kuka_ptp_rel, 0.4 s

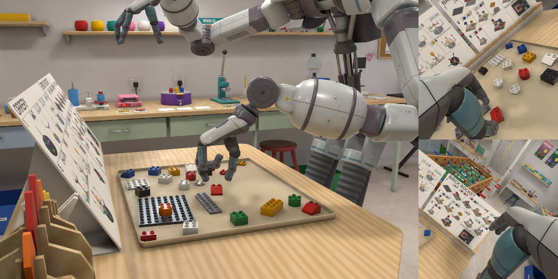R joints 66 57 -34 120 55 -94 43, 650 -300 428, 0 0 -100, 100 0 0, 119, tips 21 -14 152, 30 130 154, 6 130 155. L joints 23 38 -23 114 31 -68 14, 602 214 58, 0 0 -100, -94 35 0, 24, tips 22 -27 153, 22 -89 154, 9 -54 93. Torso joints 544. Camera 1064 1140 390, -42 -88 -22, -90 43 -1

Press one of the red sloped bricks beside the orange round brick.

R: PTP_REL {A1 -0.01, A2 0.03, A3 0.02, A4 0.06, A5 0.02, A6 -0.01, A7 0.03}
L: PTP_REL {A1 -0.10, A2 -0.19, A3 -0.16, A4 -0.48, A5 -0.22, A6 0.48, A7 -0.16}
L: GRIP(23.8)
